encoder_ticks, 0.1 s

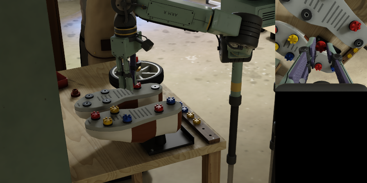R joints -62 117 76 80 64 107 -145, 723 149 194, -1 0 -100, -87 -49 1, 23. Torso joints 591. Base. Camera 1219 1278 756, -38 -82 -44, -90 44 -5
1340,3381,2913,2958,2778,3269,403,23,591,0,0,2048

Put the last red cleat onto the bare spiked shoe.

1467,3389,2984,2822,2802,3260,337,17,591,0,0,2048
